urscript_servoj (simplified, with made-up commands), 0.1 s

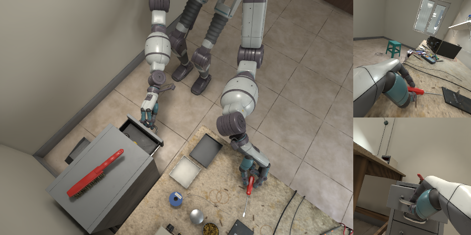R joints 30 3 -38 79 70 15 -42, 659 171 26, 57 51 -64, 75 -1 66, 0, tips 21 54 151, 31 66 155, 6 60 152. L joints 33 19 19 102 -32 -79 119, 641 692 239, 64 39 -66, 52 -85 0, 4, tips 19 -41 152, 27 -74 154, 8 -55 78. Torso joints 408. Camera 903 507 1146, -30 -21 -93, -62 78 2
right: servoj([0.5306, 0.0535, -0.6649, 1.3741, 1.2230, 0.2540, -0.7324])
right: rq_move(255)
right: set_thumb([0.021, 0.054, 0.151])
right: set_index([0.031, 0.066, 0.155])
right: set_middle([0.006, 0.060, 0.152])
left: servoj([0.5731, 0.3311, 0.3394, 1.7759, -0.5524, -1.3753, 2.0820])
left: rq_move(247)
left: set_thumb([0.019, -0.041, 0.152])
left: set_index([0.027, -0.074, 0.154])
left: set_middle([0.008, -0.055, 0.078])
set_torso([0.408])

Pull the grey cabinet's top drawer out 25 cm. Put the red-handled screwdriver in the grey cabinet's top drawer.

right: servoj([0.4398, 0.0686, -0.6734, 1.4649, 1.2162, 0.2636, -0.7732])
right: set_thumb([0.026, 0.085, 0.135])
right: set_index([0.029, 0.041, 0.144])
right: set_middle([0.006, 0.053, 0.148])
left: servoj([0.5779, 0.3614, 0.3422, 1.8464, -0.5048, -1.4309, 2.0089])
left: rq_move(255)
left: set_thumb([0.027, -0.050, 0.150])
left: set_index([0.025, -0.065, 0.151])
left: set_middle([0.009, -0.056, 0.077])
